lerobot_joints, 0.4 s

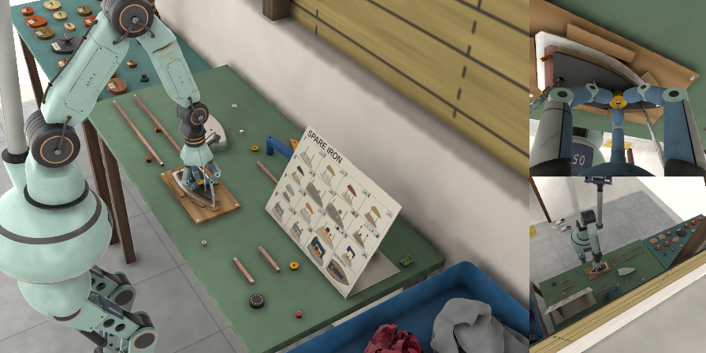R joints 4 26 130 -10 17 103, 348 -42 39, 0 -6 -100, -13 -99 6, 20, tips 0 -17 131, 16 8 131, -16 10 131. Torso joints 276. Base. Camera -221 -1389 1246, 39 67 -63, 86 -51 0
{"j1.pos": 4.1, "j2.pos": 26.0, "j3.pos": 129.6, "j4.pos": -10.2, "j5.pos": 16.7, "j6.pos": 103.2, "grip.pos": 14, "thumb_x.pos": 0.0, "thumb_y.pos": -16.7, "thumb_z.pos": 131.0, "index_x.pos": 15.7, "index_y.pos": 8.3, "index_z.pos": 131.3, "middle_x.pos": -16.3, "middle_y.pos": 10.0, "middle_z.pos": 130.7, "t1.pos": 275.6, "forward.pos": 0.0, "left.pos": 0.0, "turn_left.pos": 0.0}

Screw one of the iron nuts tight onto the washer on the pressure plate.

{"j1.pos": 3.9, "j2.pos": 26.0, "j3.pos": 129.8, "j4.pos": -10.4, "j5.pos": 16.5, "j6.pos": 133.3, "grip.pos": 4, "thumb_x.pos": 0.0, "thumb_y.pos": -6.6, "thumb_z.pos": 125.2, "index_x.pos": 1.7, "index_y.pos": 0.3, "index_z.pos": 120.4, "middle_x.pos": -3.2, "middle_y.pos": 1.9, "middle_z.pos": 121.6, "t1.pos": 275.6, "forward.pos": 0.0, "left.pos": -0.1, "turn_left.pos": 0.0}
